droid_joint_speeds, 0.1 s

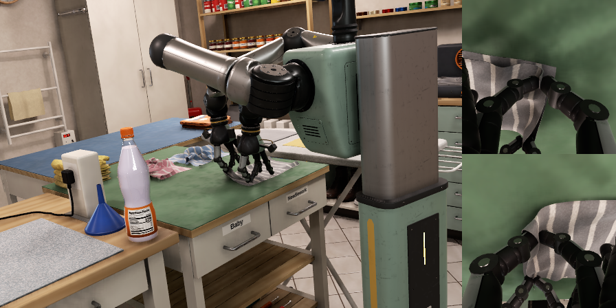R joints 109 -17 -121 64 -66 38 -113, 522 118 901, -10 -3 -99, 26 -96 0, 0, tips 0 -9 145, 23 86 142, 0 6 146, -23 78 145. L joints 113 23 -116 131 -68 -2 119, 407 105 886, 14 3 -99, -26 97 0, 0, tips 0 10 146, 23 -84 143, 0 -6 146, -23 -78 145. Torso joints 685. Base. Camera -897 941 1347, 84 -50 -24, -53 -84 -10

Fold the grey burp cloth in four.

[0.00, -0.01, -0.01, -0.01, 0.00, 0.01, 0.00, 1.00, 0.000, 0.000, 0.000, 0.000, 0.000, 0.000, 0.000, 0.000, 0.000, 0.000, 0.000, 0.000, 0.07, 0.00, 0.07, -0.01, -0.03, 0.12, 0.01, 1.00, 0.000, 0.020, 0.010, 0.000, 0.000, 0.000, 0.000, -0.035, 0.015, 0.000, -0.010, -0.005, 0.000, 0.000, 0.000, 0.00]
